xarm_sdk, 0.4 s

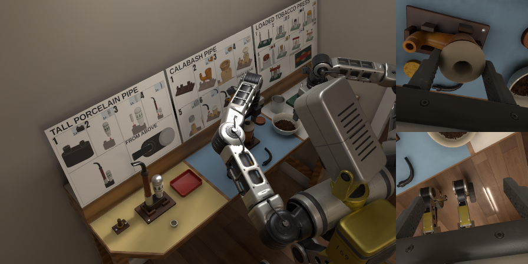R 410 -191 182, 0 0 -100, 0 -100 0, 110. L 528 -6 101, 0 -1 -100, 25 -97 1, 59. Base. Camera -312 658 1109, 63 -33 -70, -47 -88 0
right.set_servo_cartesian([410.2, -190.9, 181.8, -180.0, 0.0, 0.0])
right.set_gripper_position(850)
left.set_servo_cartesian([528.4, -6.0, 100.7, 179.7, 0.1, 14.2])
left.set_gripper_position(454)
base.move(0.0, 0.0, 0.0)

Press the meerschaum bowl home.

right.set_servo_cartesian([410.2, -190.9, 181.8, -179.9, 0.0, 0.0])
left.set_servo_cartesian([528.4, -6.1, 97.0, 180.0, -0.2, 14.2])
left.set_gripper_position(601)
